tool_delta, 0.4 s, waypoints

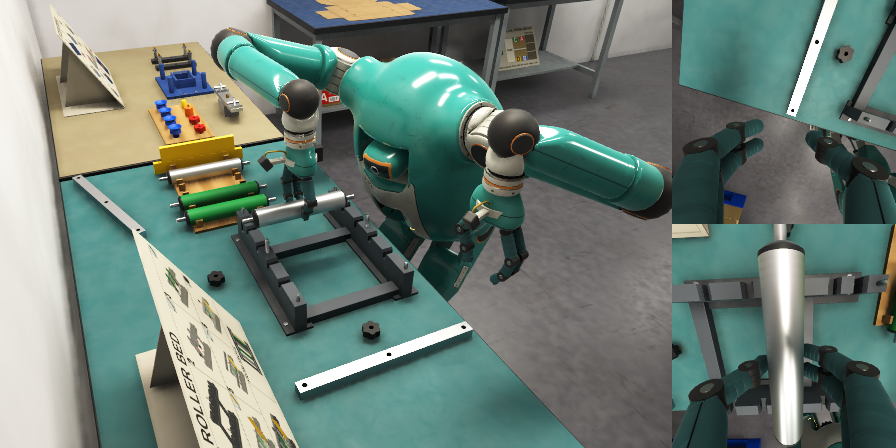R -59 621 970, 0 100 0, -44 0 90, 31, tips 0 -22 145, 12 25 146, -12 25 146. L 260 573 733, -1 100 -1, -65 0 76, 46, tips 0 33 146, 12 -30 147, -12 -30 147. Base. Camera 765, 1 56 83, 100 -2 0

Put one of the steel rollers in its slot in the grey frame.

R475397537501500499486t500529486i500475490m500475490 L500500501500500500500t500500500i500500500m500500500 B500500500
